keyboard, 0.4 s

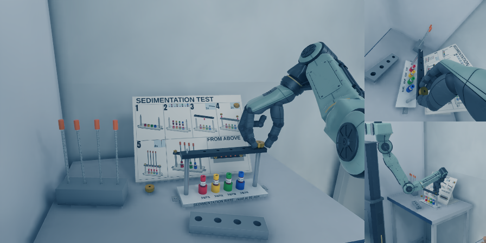R 227 235 633, 0 100 0, -98 0 19, 22, tips 20 32 148, 31 71 151, 8 76 150, -13 49 80. Base. Camera 394, 0 27 96, 100 -2 0

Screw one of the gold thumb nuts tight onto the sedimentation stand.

> a1 e18 x20 thumb 2 23 -7 index -2 -9 -4 middle -1 -12 -5 ring 0 1 -5
